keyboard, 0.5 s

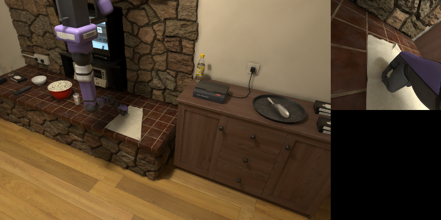R -345 1226 1706, -2 100 0, 87 2 50, 0, tips 16 43 117, 17 55 121, 7 32 76, -8 29 69, -17 30 59. Base. Camera 1241, 2 56 83, 100 -3 0

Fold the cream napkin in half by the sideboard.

> d21 r43 w2 i1 l2 thumb 1 6 -2 index 2 -6 -5 middle 0 1 -5 ring 0 0 -3 little 0 1 -1
